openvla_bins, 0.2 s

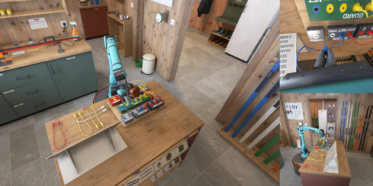R -78 68 1115, 28 88 38, 70 -46 54, 12. Base. Camera 979, 4 -74 -67

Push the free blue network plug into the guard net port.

107 118 141 123 98 81 0 128 128 128
